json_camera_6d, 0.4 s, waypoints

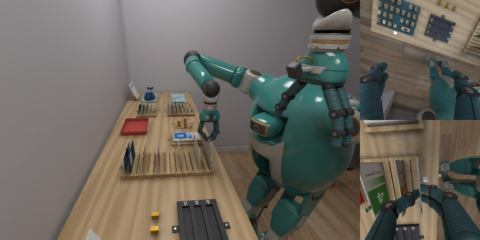R 131 84 922, 0 91 41, 100 -3 7, 0, tips 0 -7 145, 12 6 146, -12 7 146. L 266 8 419, 0 92 40, -34 -38 86, 126, tips 0 75 145, 12 -74 147, -12 -74 147. Base. Camera 580, 0 -92 -40
{"right": {"position": [0.131, 0.084, 0.922], "rotation": [-0.080, -0.408, 0.910, 0.997, -0.034, 0.072], "gripper": 0.000, "thumb": [0.000, -0.007, 0.145], "index": [0.012, 0.006, 0.146], "middle": [-0.012, 0.007, 0.146]}, "left": {"position": [0.266, 0.008, 0.419], "rotation": [-0.941, 0.132, -0.312, -0.339, -0.376, 0.862], "gripper": 0.126, "thumb": [0.000, 0.075, 0.145], "index": [0.012, -0.074, 0.147], "middle": [-0.012, -0.074, 0.147]}, "base": [0.000, 0.000, 0.000]}

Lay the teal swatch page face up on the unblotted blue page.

{"right": {"position": [0.129, 0.018, 0.921], "rotation": [-0.079, -0.408, 0.909, 0.997, -0.034, 0.072], "gripper": 0.000, "thumb": [0.000, 0.006, 0.137], "index": [0.012, -0.005, 0.141], "middle": [-0.012, -0.004, 0.141]}, "left": {"position": [0.266, 0.008, 0.419], "rotation": [-0.941, 0.132, -0.312, -0.339, -0.376, 0.862], "gripper": 0.126, "thumb": [0.000, 0.075, 0.145], "index": [0.012, -0.074, 0.147], "middle": [-0.012, -0.074, 0.147]}, "base": [0.000, 0.000, 0.000]}
